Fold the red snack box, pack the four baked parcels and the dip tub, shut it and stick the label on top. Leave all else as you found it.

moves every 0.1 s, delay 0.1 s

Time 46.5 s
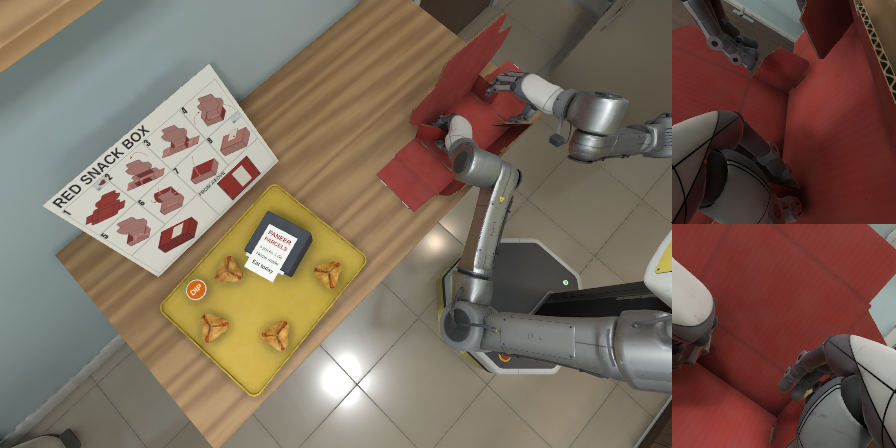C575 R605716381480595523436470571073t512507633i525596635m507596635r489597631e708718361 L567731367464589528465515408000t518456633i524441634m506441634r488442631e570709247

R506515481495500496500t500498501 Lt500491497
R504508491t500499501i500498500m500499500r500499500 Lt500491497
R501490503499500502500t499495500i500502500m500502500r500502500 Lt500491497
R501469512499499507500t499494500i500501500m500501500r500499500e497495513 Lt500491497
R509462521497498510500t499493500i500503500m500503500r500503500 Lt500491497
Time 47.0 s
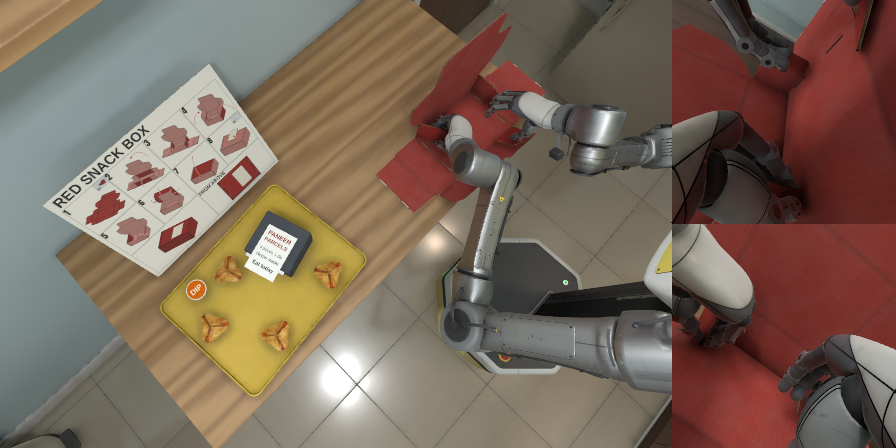C575 R607720373485598516434478572072t512507634i525596635m507596635r489597631e707720356 L567731367464589528465516408000t518456633i524441634m506441634r488442631e570709247

R522472529493498512500t499492500i500506500m500506500r500506500 Lt500491497
R534487535489498512500t499492499i500509500m500509500r500510500 Lt500491497
R541499536487498511500t499492500i500508501m500510500r500510500 Lt500491497
R543506536486498511500t499492499i500509500m500510500r500509500 Lt500491497
R543509535486498511500i500506499r500506500e569480499 Lt500491497
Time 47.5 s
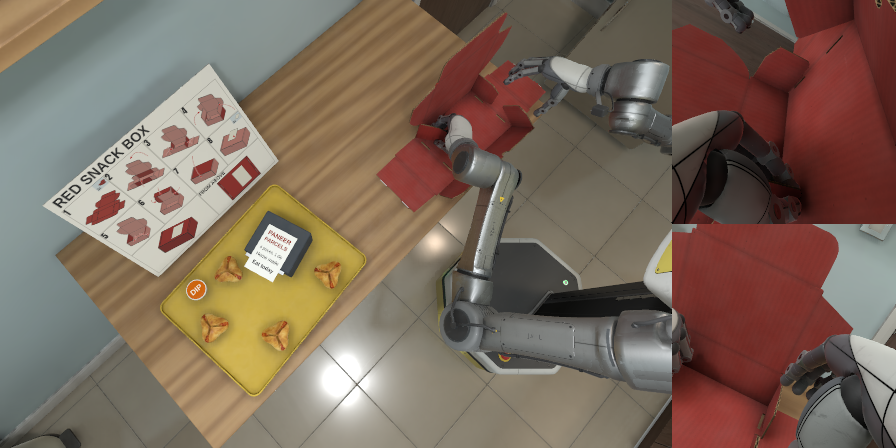C575 R618709387466594501436476573096t509495634i525607636m507606635r489607631e725716362 L567731367464589528465516408000t518456633i524441634m506441634r488442631e570709247

R542510535486499511500 Lt500491497
R541513534486499511500 Lt500491497
R537518530486499511500 Lt500491497
R532524526486499511500 Lt500491497
R528529522486500512500 Lt500491497
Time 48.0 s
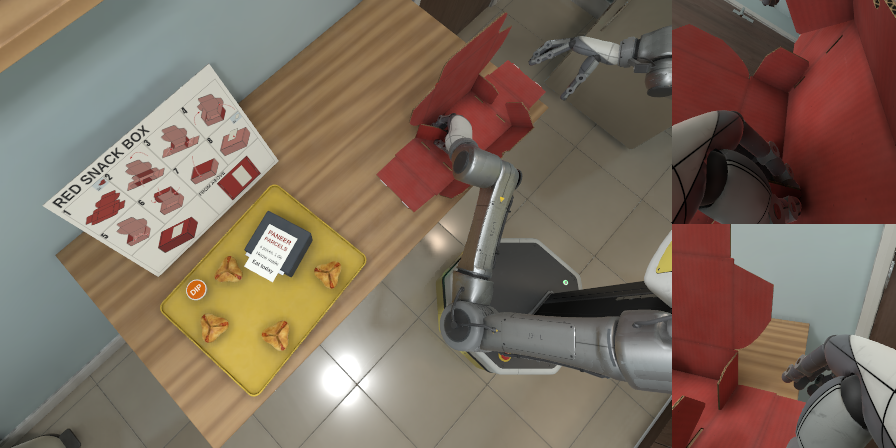C575 R639714403449583476437483576104t509490633i525611635m507613635r489613632e757704361 L567731367464589528465515408000t518456633i524441634m506441634r488442631e570709247

R526532520486500512500 Lt500491497
R522535517486500511500 Lt500491497
R517539514487500511500 Lt500491497
R508541507488500509500 Lt500491497
R499540500490500507500 Lt500491497
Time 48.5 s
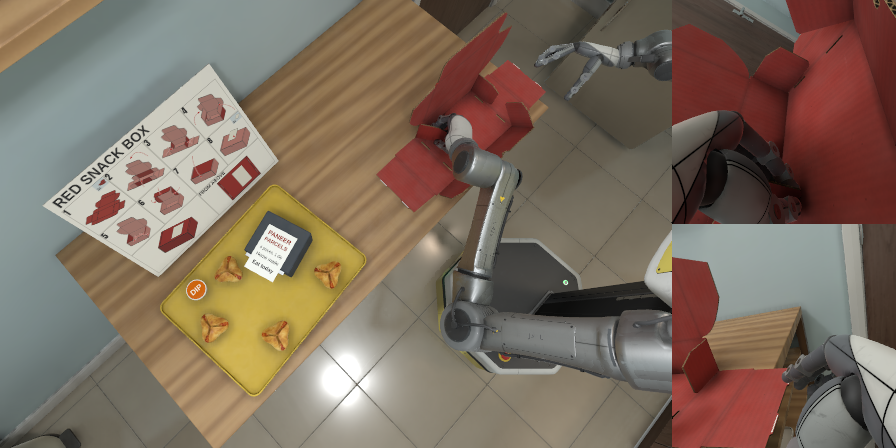C575 R651731412434562458439489579104t509490633i525611635m507613635r489613632e771691364 L567731367464589528465515408000t518456633i524441634m506441634r488442631e570709247

R488528490494500504500 Lt500490497
R480512482497500501500 Lt500490497
R482501483 Lt500490497
R490499491 Lt500491497
Lt500491497
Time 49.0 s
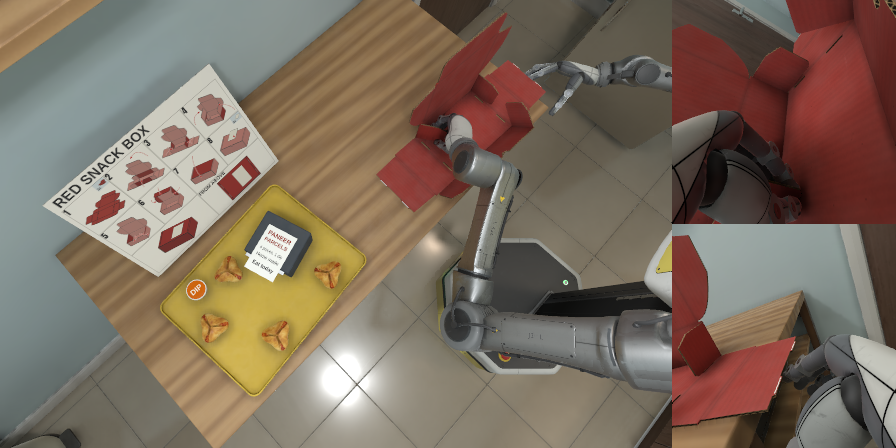C575 R645742407430553452440493580104t509490633i525611635m507613635r489613632e766695364 L567731367464589528465515408000t518456633i524441634m506441634r488442631e570709247

Lt500491497
Lt500491497
Lt500491497
Lt500491497
R499500499 Lt500491497
Lt500491497
Lt500491497
Lt500491497
Ri500502499 Lt500491497
R499497499i500503499 Lt500491497
R498484497501500498500 Lt500491497
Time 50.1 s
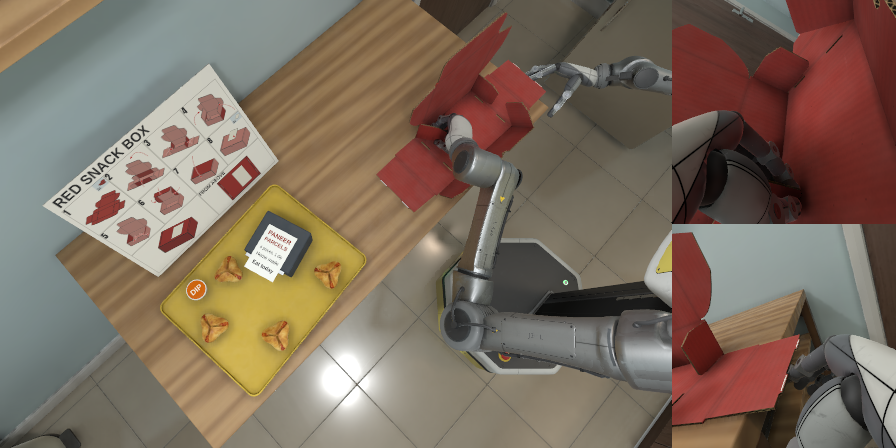C575 R645742406430553452440493580104t509490633i524610636m507613635r489613632e766696364 L567731367464589528465515408000t518456633i524441634m506441634r488442631e570709247

R497472493502500495500i501503499e505501492 Lt500491497
R496468489505502491500e500512480 Lt500491497
R494469485508504488500 Lt500491497
R492470483510505487500 Lt500491497
R490472481511506486500 Lt500491497
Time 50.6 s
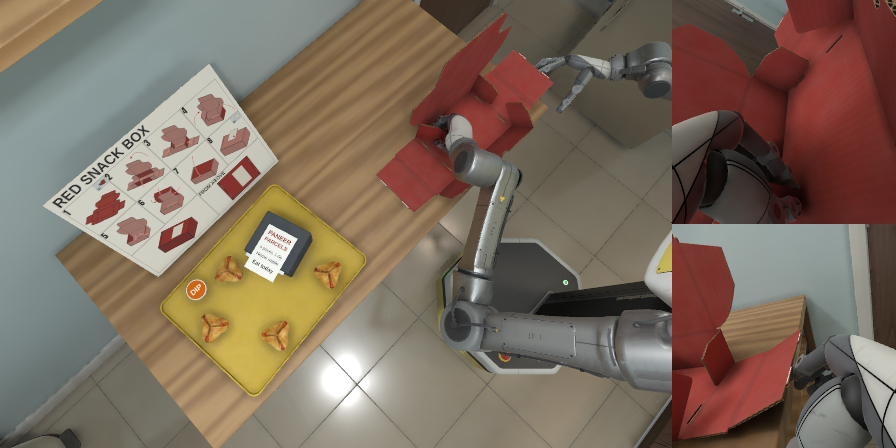C575 R644728402437566459442495581104t509490633i525612635m507613635r489613632e766699357 L567731367464589528465515408000t518456633i524441634m506441634r488442631e570709247

R489476480512507487500 Lt500491497
R488479480513507487500 Lt500491497
R487483479513508488500 Lt500491497
R486485478513508488500i501502499 Lt500491497
R485487477513508488500 Lt500491497
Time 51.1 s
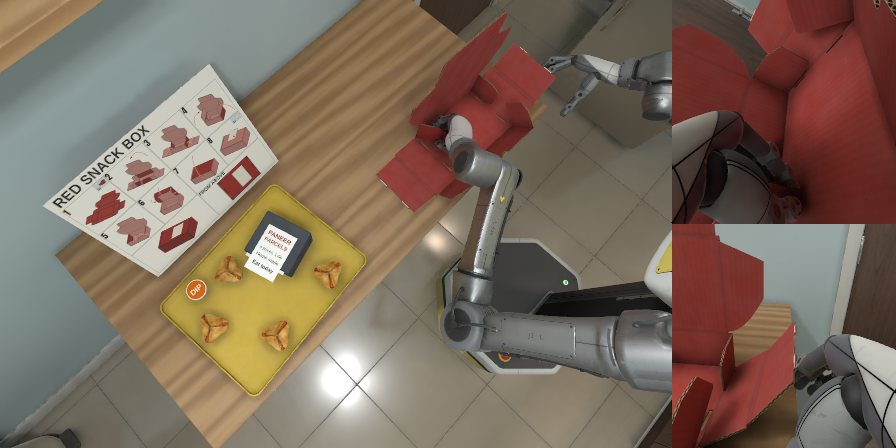C575 R639718393450585484453489588104t509490633i525612635m507613635r489613632e753712348 L567731367464589528465515408000t518456633i524441634m506441634r488442631e570709247

R485488478513508489500 Lt500491497
R485491479514508492500 Lt500491497
R485496480515507495500 Lt500491497
R486501482516506497500i501505498e483509477 Lt500491497
R486503483517506500500e491506475 Lt500491497
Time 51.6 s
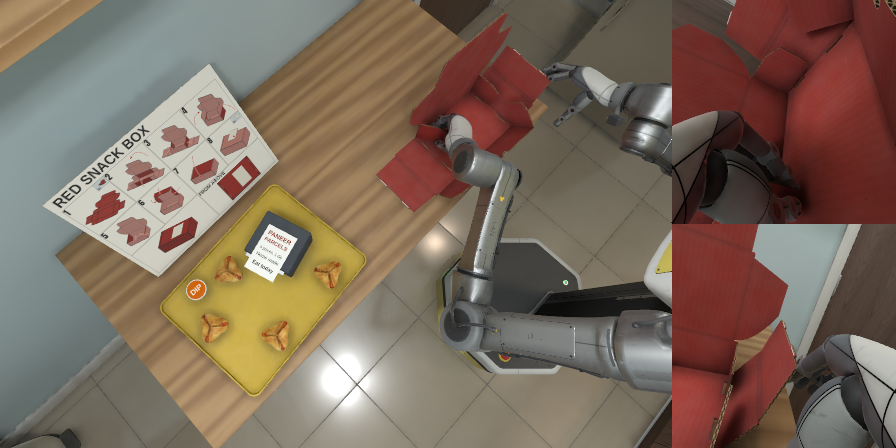C575 R633713384461591514465472589104t509490633i525610636m507613635r489613632e734721339 L567731367464589528465515408000t518456633i524441634m506441634r488442631e570709247

R486505484517506502500i500506498 Lt500491497
R485506485518505503500 Lt500491497
R484507487518503504500 Lt500491497
R483507490517502505500 Lt500491497
R481505495514502505500i501499500 Lt500491497
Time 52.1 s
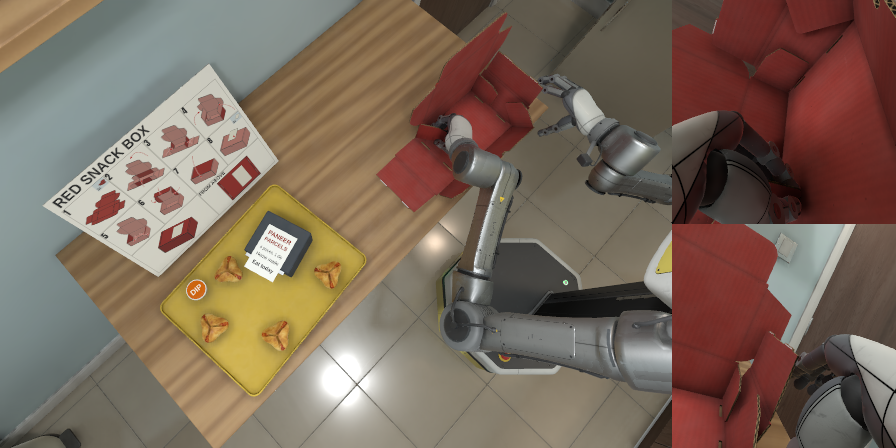C575 R626714379460580545476444579104t509490633i525616633m507613635r489613631e732723327 L567731367464589528465515408000t518456633i524441634m506441634r488442631e570709247

R478501500510502504500 Lt500491497
R476497508504502501500i501498500e475504515 Lt500491497
R475494513498501499500e470503529 Lt500491497
R477493513495498497500e472501528 Lt500491497
R481494509495495496500t500502501e479500520 Lt500491497
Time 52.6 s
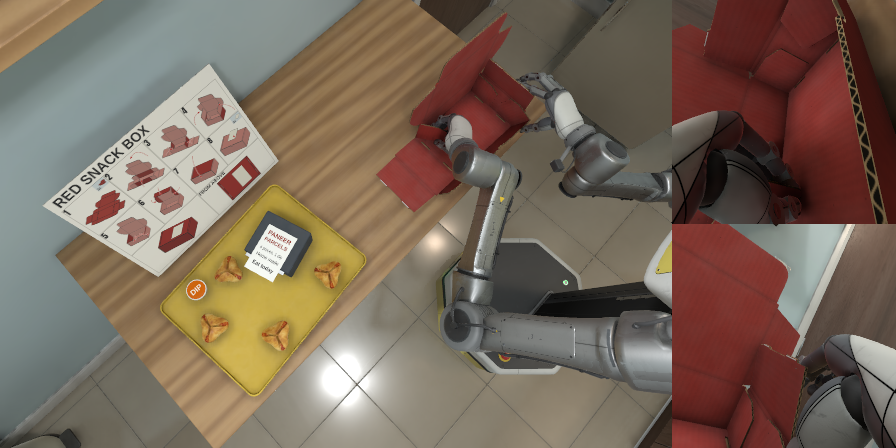C575 R615712382459574554481436574104t509489632i525609636m507613635r489613631e723724330 L567731367464589529465516408000t518456633i524441634m506441634r488442631e570709247

R485496503495490494500i500505498m500499500 Lt500491497
R488499498496486491500t501505502m500498500r500499500 Lt500491497
R490501496496484490500i500504499m500499500 Lt500491497
R491503497495485489500t500510502i501499500m500498500r500495500 Lt500491497
R491504498494486488500t500508502 Lt500491497
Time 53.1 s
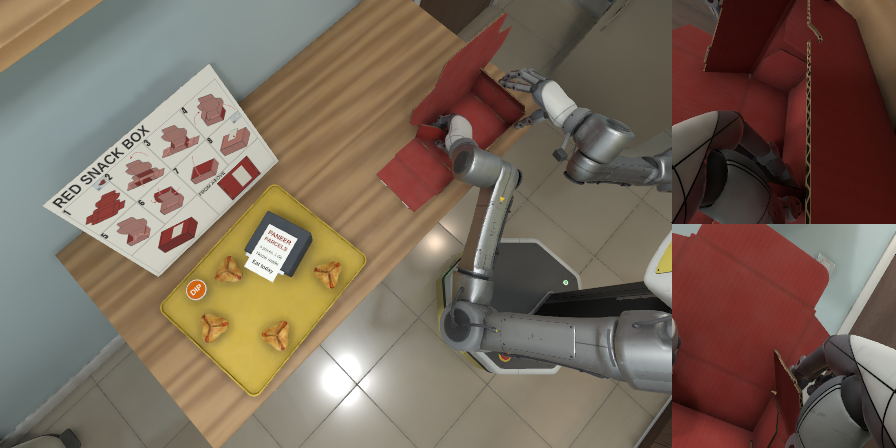C575 R609712381461583539457446572104t509490633i523611635m507611635r489612632e717724341 L567731367464589528465515408000t518456633i524441634m506441634r488442631e570709247

R492505499495487486500t500509502i502497501m500497500r500495500 Lt500491497
R494506500495488485500t500507502i501499500r500497500e488492530 Lt500491497
R495506501495489485500t500507502 Lt500491497
R496507502496489484500t500506501r500499500 Lt500491497
R496507503497490485500t500505501 Lt500491497
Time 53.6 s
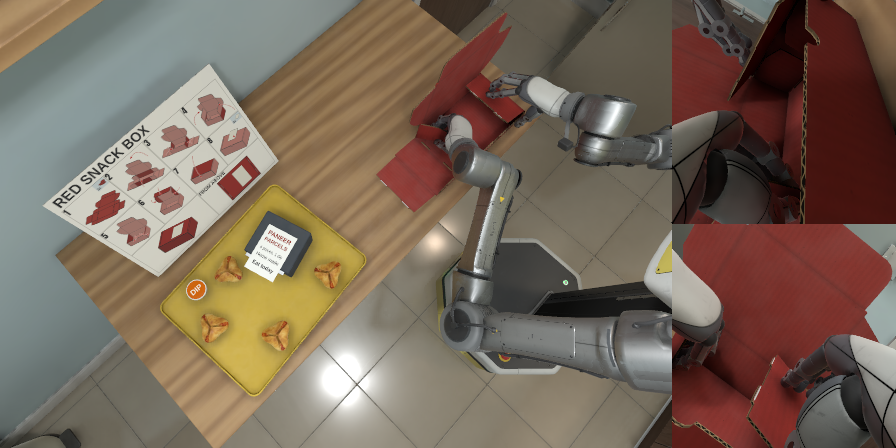C575 R606715380476594524431466564094t510496635i523604637m507608635r489606631e712720354 L567731367464589528465516408000t518456633i524441634m506441634r488442631e570709247

R498504502498494491500t499504500 Lt500491497
Rt499504501i501502499m500499500 Lt500491497
R500501501499499499500t499505501 Lt500491497
Rt499507501i501501500m500498500 Lt500491497
Rt499508501i501500500 Lt500491497
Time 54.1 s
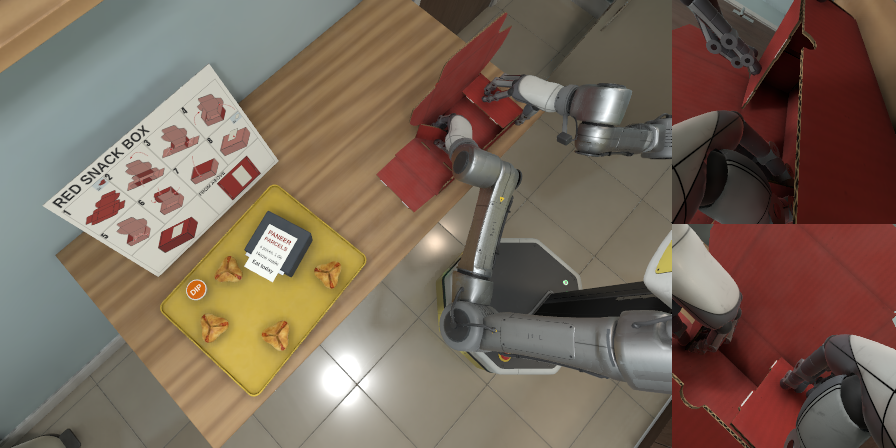C575 R606716381485597520424475560091t510498635i523602638m507608635r489605631e708718361 L567731367464589528465516408000t518456633i524441634m506441634r488442631e570709247

R501501500500498499500t499509501 Lt500491497
R505502500500492497500t499506501i501499500r500499500 Lt500491497
R508503501499486495500t499504500i501500500 Lt500491497
R509503504499482495500t499499499i501501499m500501500r500501500 Lt500491497
R509503506499481497500t499494498i501502499m500502500r500504500 Lt500491497
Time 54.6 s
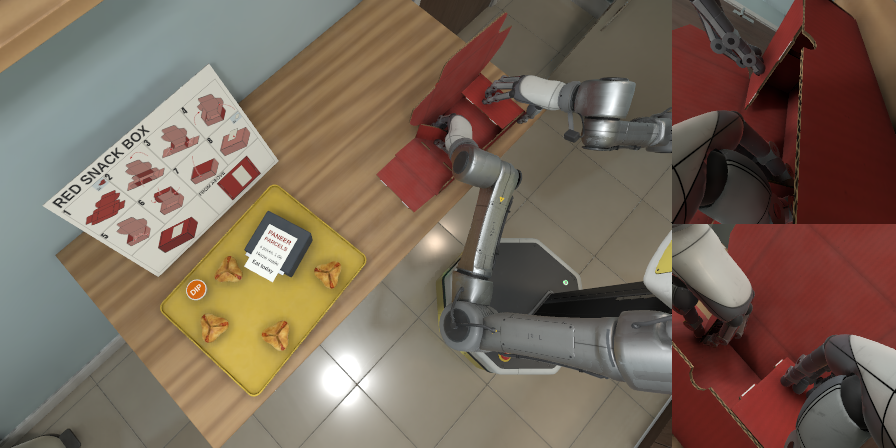C575 R608717380487597518415479549088t510502636i524606637m507607635r489605631e711716364 L567731367464589529465516408000t518456633i524441634m506441634r488442631e570709247

R507503506498482498500t499491498i501503499m500502500r500505500 Lt500491497
R505503505498484498500t499495499i500500499m500499500r500501500 Lt500491497
R501503505499487498500t500502500i500499500 Lt500491497
R499503505499488498500t500512502i500495502m501495501r500496500 Lt500491497
R499503505499489497500t501525502i499488503m501491501 Lt500491497
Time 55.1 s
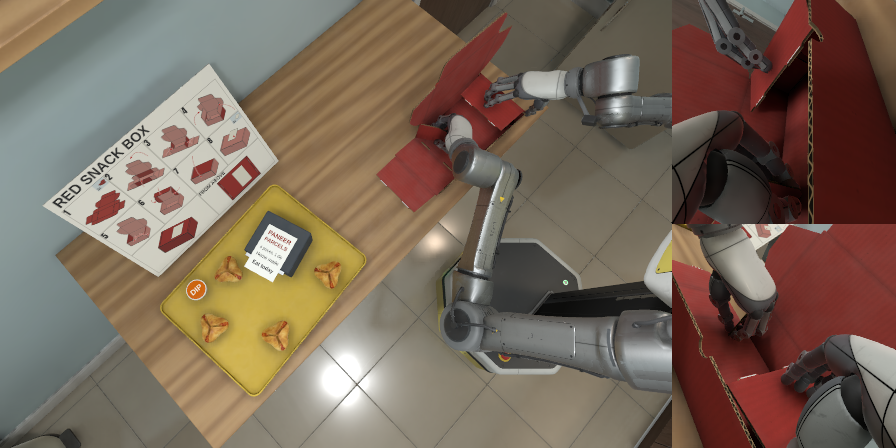C575 R610718383486598513404483523095t510497634i525607636m506608635r489608631e720709376 L567731367464589528465515408000t518456633i524441634m506441634r488442631e570709247

R499504505499490497500t500524501i499486502m500491501r500496500 Lt500491497
R498504505499490498500t500530497i499483500m500489500r500497500 Lt500491497
R498504504499490498500t500528496i499485500m500489500 Lt500491497
R498504504499490499500t500525496 Lt500491497
R496504504498490499500t503534488i499478494m500479497r500496500 Lt500491497
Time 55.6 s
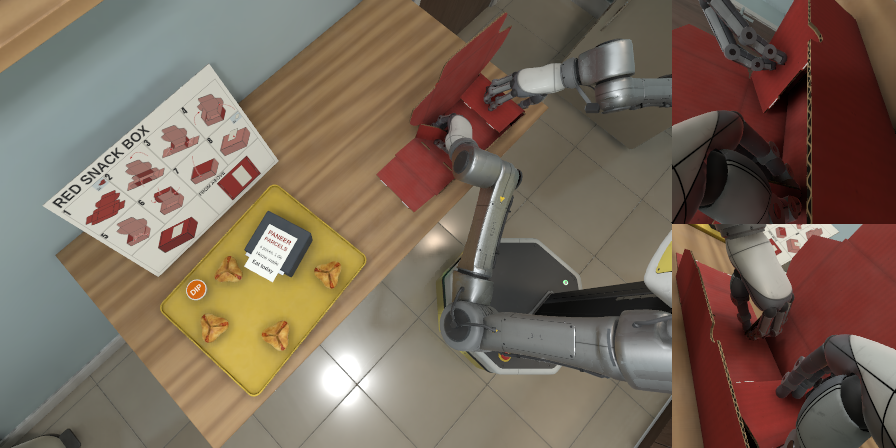C575 R610719385487599510401487505056t514521636i524588638m506598635r489603631e723702384 L567731367464589528465515408000t518456633i524441634m506441634r488442631e570709247

R495504504498491499500t502525491i500483495m500482498r500493500 Lt500491497
R494504503498491500500t501519493i500491496r500493500 Lt500491497
R493503503499491500500t499508497i501505500m500497500 Lt500491497
R493504503499490500500t499500500i501508502m500498501r500490500 Lt500491497
R493505503499490500500t498490501i501513502m500503501r500492500 Lt500491497
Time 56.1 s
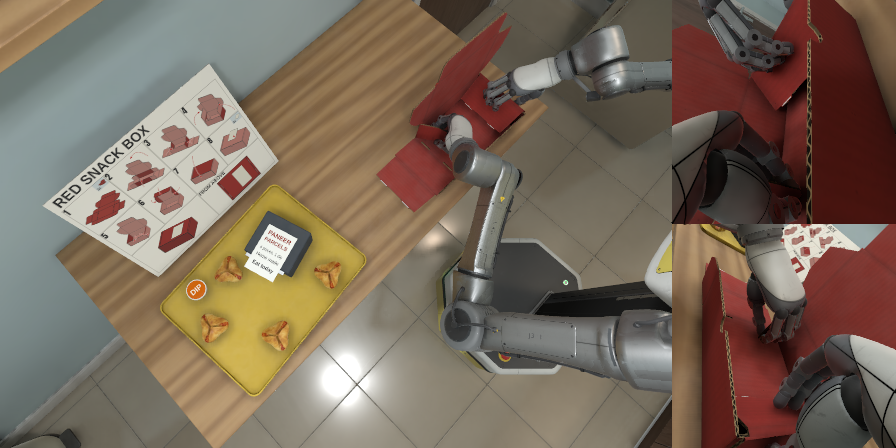C575 R609721387487599506402488488038t514525633i524575634m507583634r489595631e724696391 L567731367464589528465515408000t518456633i524441634m506441634r488442631e570709247

R495505503499491499500t499493501i501507501m500500501r500492500 Lt500491497
R496504504499491499500t498491501i500507500m499503501r500499500 Lt500491497
R497503505499490499500t499497500i500502500m499501501r500499500 Lt500491497
R497505505499488498500m499502501 Lt500491497
R496505505499485497500t501503500i500498500m500499500 Lt500491497
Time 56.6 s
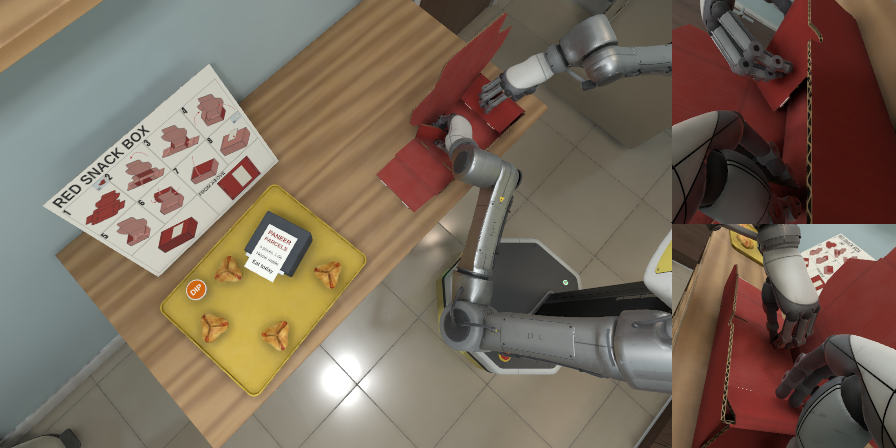C575 R607722388487599502405488470056t513515634i525586635m506587636r489587631e722690397 L567731367464589528465515408000t518456633i524441634m506441634r488442631e570709247

R496505505499483496500t500505500 Lt500491497
R496504505499483496500t500508499i500496500m500497499r500499500 Lt500491497
R496504505499483496500t500506499 Lt500491497
R496504505499484496500t500504500i500498500 Lt500491497
R497505504500487496500t500504500i500497500m500496500r500499500 Lt500491497
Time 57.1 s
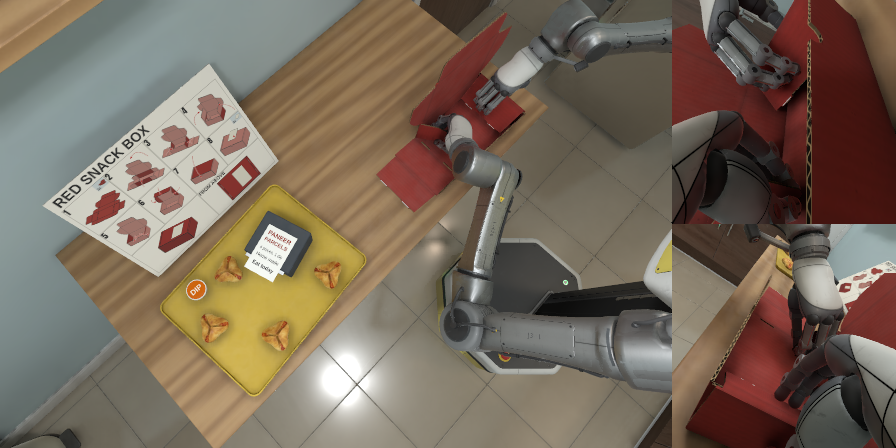C575 R605725390493600498418493444045t514523633i525583635m506585635r489586631e715680405 L567731367464589528465515408000t518456633i524441634m506441634r488442631e570709247

R499506503500491496500t500504500i500496500m500496500 Lt500491497
R501507503501495497500t500504500i500496500m500496500 Lt500491497
R501507502502498497500t500503500i500496500m500496500r500499500 Lt500491497
R502508502502499497500t500503499i500496499 Lt500491497
R502507503502499498500t500503499i500496499m500497500 Lt500491497
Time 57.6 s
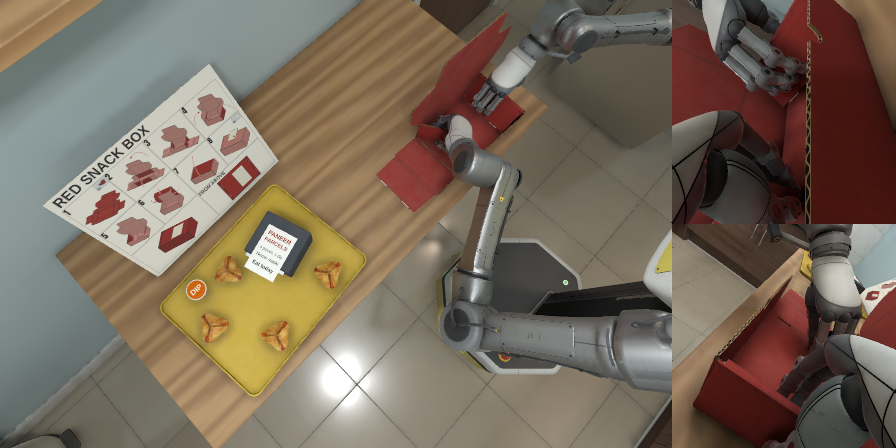C575 R605727392498600499425498434035t515528634i525579635m506580635r489585631e709677407 L567731367464589528465515408000t518456633i524441634m506441634r488442631e570709247

R505506506501499499500t500503500i500496500m500497500r500499500 Lt500491497
R508505508t499502500 Lt500491497
R510504509t500502500i500497500m500498500r500499500 Lt500491497
R511505510t500503499i499494499m500496499r500498500 Lt500491497
Rt500504499i499491499m500494499 Lt500491497
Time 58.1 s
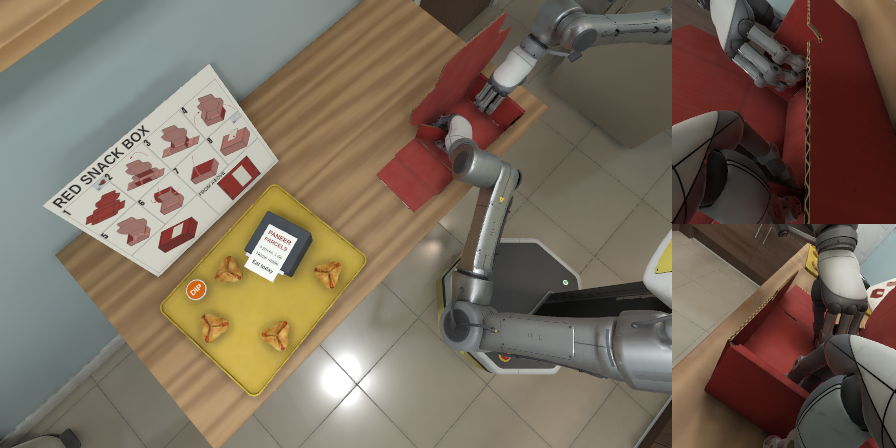C575 R607729394499600499426499433034t516531633i525582636m506582636r489584631e711677407 L567731367464589529465516408000t518455633i524441634m506441634r488442631e570709247

R504505505t500504499i499488498 Lt500491497
R503504503t499504499m500490498 L499517498t500491497
R502503502t499504499i499486498m500490498r500498499 Lt500491497
R502503502t499504499m500490498r500497499 Lt500491497
R501502501t499504499i499486498m500490498 Lt500491497
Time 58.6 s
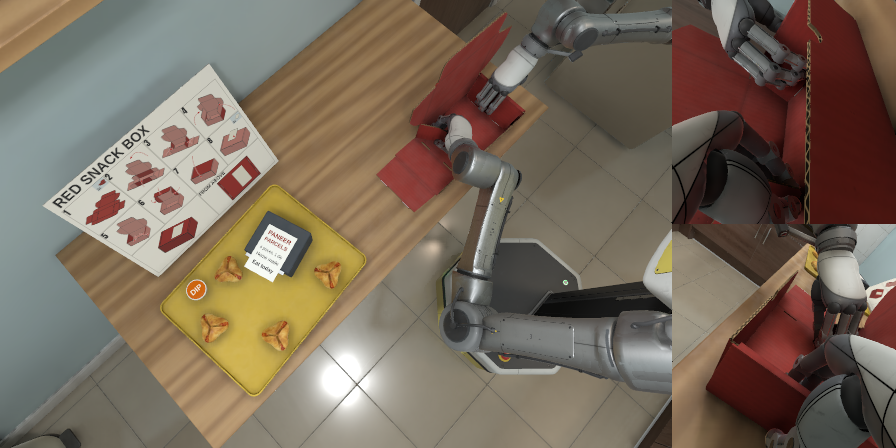C575 R608729394499600499426498433029t517537632i525582636m506582636r489583631e711677407 L567731367465589529465516408000t518455633i524441634m506441634r488442631e570709247

R501502501t499504499 Lt500491497
R500501501t499504499i499487498m500491498r500498500 Lt500491497
R500501501t499504498i499487497 Lt500491497
R500501501500500500500t499505498r500498500 Lt500491497
R501500502498500503500t500509497i499486497m500491498 Lt500491497
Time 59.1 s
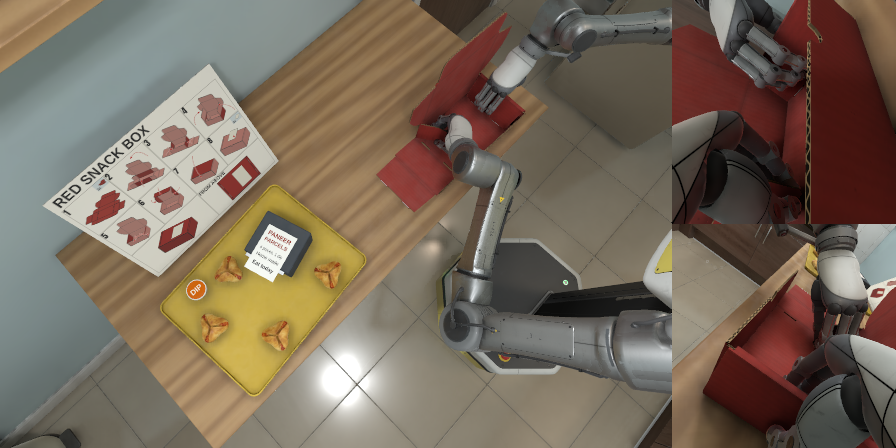C575 R607729393499600499426499433022t517539631i525578635m506578635r489580631e710677407 L567731367464589529465516408000t518455633i524441634m506441634r488442631e570709247

R502500503495500506500t500510497r500498500 Lt500491497
R503500503493500507500t500512496i499486497r500498500 Lt500491497
R503499503493500508500t500512496i498485497m500491498r500498500 Lt500491497
R502499503493500508500t500513495i498484496m500491497r500498500 Lt500491497
R501499502494500507500t500514495i498484496m500491497r500498500 Lt500491497
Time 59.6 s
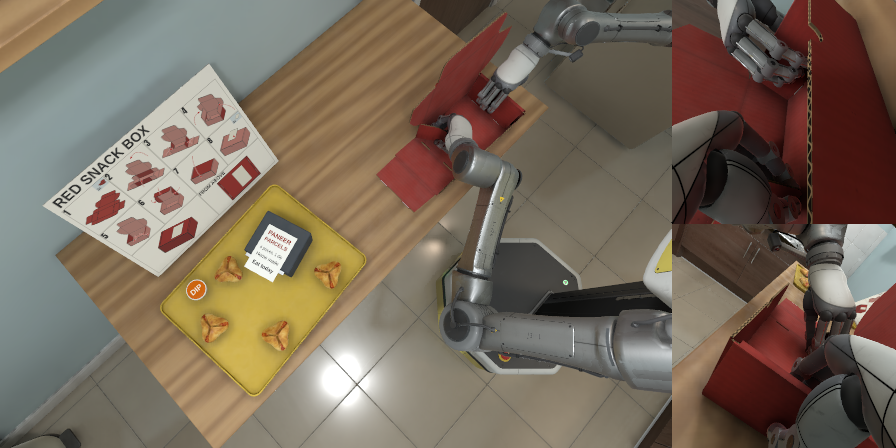C575 R607729394488599490427485434017t517542631i525575635m506575635r489577631e714679406 L567731367464589528465515408000t518455633i524441634m506441634r488442631e570709247

R500501501499500501500t500515494m500491497r500497500 Lt500491497
R498503499504500496500t500516494i499485496 Lt500491497
R497504498506500493500t500517493i499484495m500492498r500497500 Lt500491497
R497506498507500492500t501518492m500492498r500497500 Lt500491497
R497509498507500492500t501521491i498484495m499492498r500497500 Lt500491497
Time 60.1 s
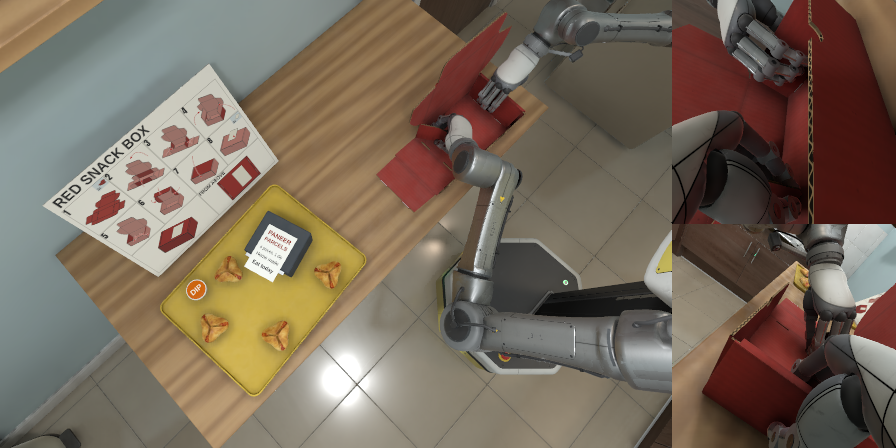C575 R607729394491599492426488434013t517542631i525571635m507572634r489573631e714679405 L567731367464589528465515408000t518456633i524441634m506441634r488442631e570709247

R497510498507500492500t501522490 Lt500491497
Rt502522490i498482494m499491497r500496499 Lt500491497
Rt502524489i498482494m500491497 Lt500491497
Rt502525488i498482494 Lt500491497
R500510500t502526488m500492498r500497500 Lt500491497
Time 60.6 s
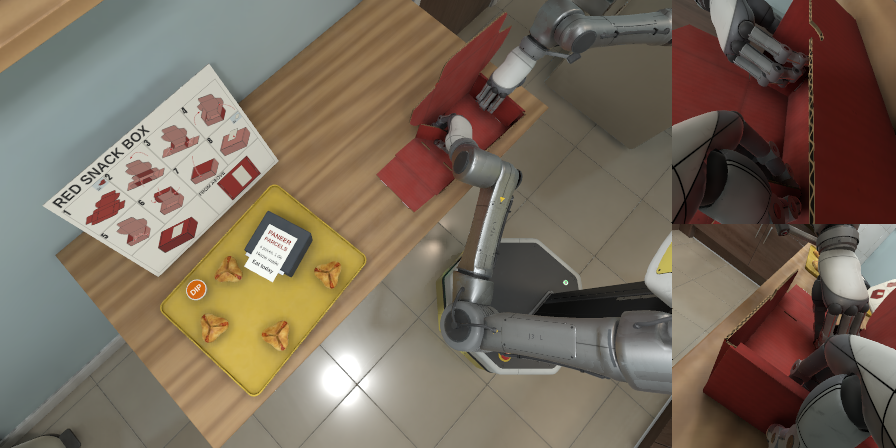C575 R607729394499600500426499433010t517541631i524567634m506568633r489569630e710677407 L567731367464589528465515408000t518456633i524441634m506441634r488442631e570709247

Rt502526488i498484495 Lt500491497
Rt502524489r500498500 Lt500491497
R498508499t502524489r500497500 Lt500491497
R498505499498500502500t502525489i499485495m500494499 Lt500491497
R499502500495500504500t502525488r500497500 Lt500491497
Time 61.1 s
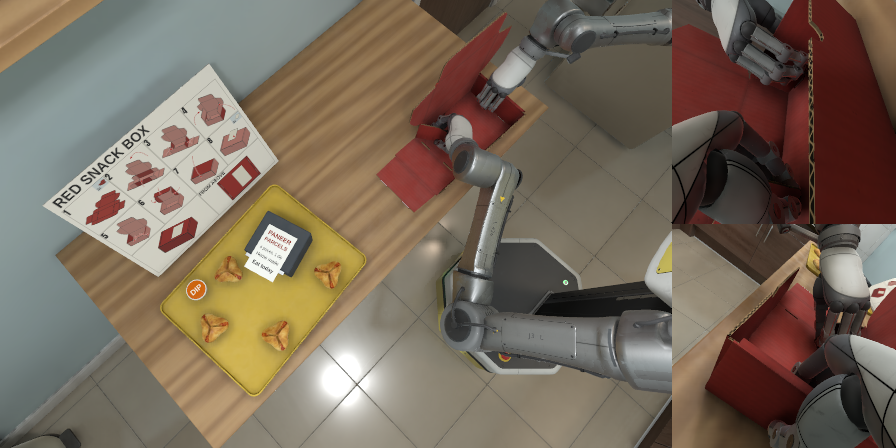C575 R607730394499600500426499433004t518544630i524563633m506564632r489565630e710677407 L567731367464589528465515408000t518456633i524441634m506441634r488442631e570709247

R499499501494500505500t502525488i498485494r500497499 Lt500491497
R500498501495500505500t502525488m500494497r500496499 Lt500491497
R502498503t502525488 Lt500491497
R503499504499500502500t502524488i498484493m499493497 Lt500491497
R502499504t502525488i498480492m499489496r500494498 Lt500491497
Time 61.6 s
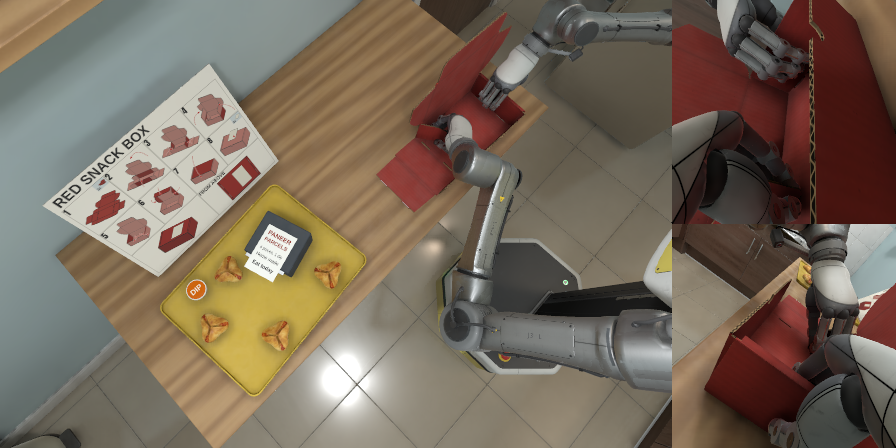C575 R608729395492599493426489433003t518546630i524565634m507566634r489566631e714678406 L567731367464589528465515408000t518456633i524441634m506441634r488442631e570709247

Rt502524488i498479491m499488495 Lt500491497
Rt502524489i497478491 Lt500491497
R501499502500500499500t502524489 Lt500491497
R499499500502500497500t502524488 Lt500491497
R497500499504501495500t502524487 Lt500491497
R495501497506501494500t502525487 Lt500491497
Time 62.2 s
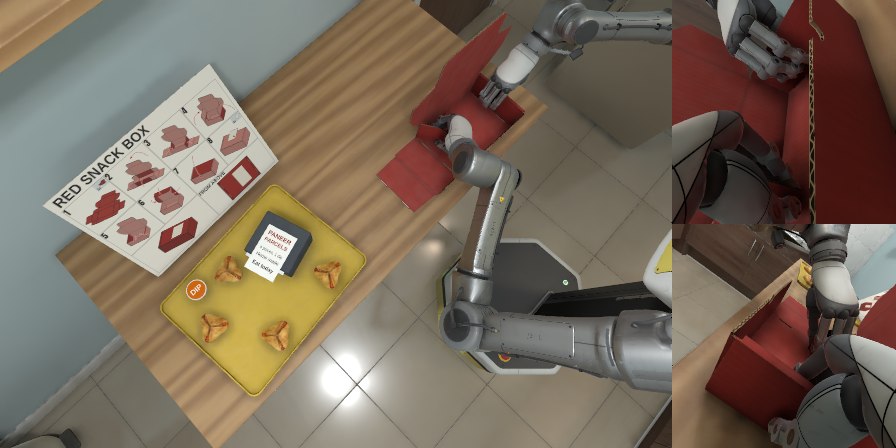C575 R608729395493600493427490433003t518546631i523565635m506566634r489566631e713678406 L567731367464589528465516408000t518455633i524441634m506441634r488442631e570709247

R495502497506500495500t502525487 Lt500491497
R495507497503500497500t503527486i499480491 Lt500491497
R496511498t503528486i499481492 Lt500491497
R497512499t503529485i498483492m500492497 Lt500491497
Rt503529485 Lt500491497
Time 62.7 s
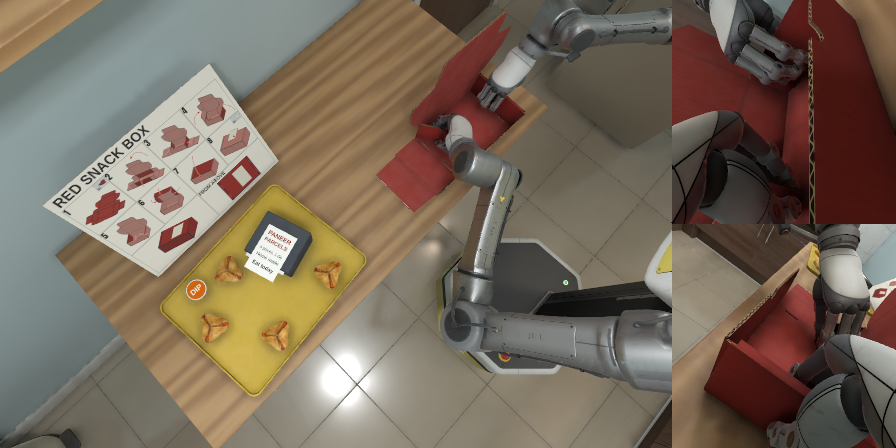C575 R607729394500600500426500433003t518543632i526562634m506563633r489563630e709677407 L567731367464589528465515408000t518456633i524441634m506441634r488442631e570709247

R498511499t503529485 Lt500491497
Rt503529485i497484493 Lt500491497
Rt503529485 L500516498t500493498i500504499
Rt503529486 L500513498t500498500i500501500m500501500r500501500
Rt503529486 L500509499t500501500i500499500m500499500r500499500
